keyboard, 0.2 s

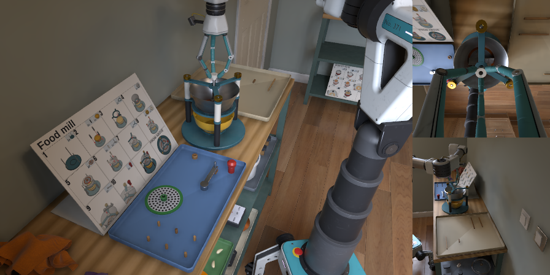R 30 474 979, 0 100 0, 81 0 58, 22, tips 0 -18 198, 15 8 199, -15 8 199. Base. Camera 717, 0 61 79, 100 -1 0

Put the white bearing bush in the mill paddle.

> d1 f12 x15
